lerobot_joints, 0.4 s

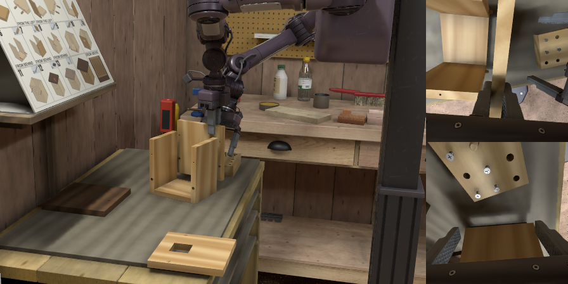R joints 46 51 -80 96 -42 -8 44, 443 -123 105, 13 48 -87, -97 26 0, 110. L joints 84 8 -107 89 -71 -5 156, 420 -29 193, -1 -2 -100, -26 -97 2, 15. Torso joints 921. Base. Camera 19 1569 595, 24 -94 -26, -97 -25 2
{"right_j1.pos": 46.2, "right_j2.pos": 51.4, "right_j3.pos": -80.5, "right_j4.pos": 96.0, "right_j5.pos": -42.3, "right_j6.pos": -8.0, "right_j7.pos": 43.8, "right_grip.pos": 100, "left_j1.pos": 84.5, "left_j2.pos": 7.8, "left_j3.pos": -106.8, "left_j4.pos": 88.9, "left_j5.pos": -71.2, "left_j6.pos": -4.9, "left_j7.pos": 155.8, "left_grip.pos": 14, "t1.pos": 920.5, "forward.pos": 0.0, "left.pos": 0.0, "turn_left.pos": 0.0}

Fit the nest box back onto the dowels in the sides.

{"right_j1.pos": 46.2, "right_j2.pos": 51.4, "right_j3.pos": -80.5, "right_j4.pos": 96.0, "right_j5.pos": -42.2, "right_j6.pos": -7.9, "right_j7.pos": 43.7, "right_grip.pos": 100, "left_j1.pos": 83.0, "left_j2.pos": 7.4, "left_j3.pos": -108.5, "left_j4.pos": 86.8, "left_j5.pos": -69.8, "left_j6.pos": -6.0, "left_j7.pos": 154.4, "left_grip.pos": 0, "t1.pos": 920.8, "forward.pos": 0.0, "left.pos": 0.0, "turn_left.pos": 0.0}
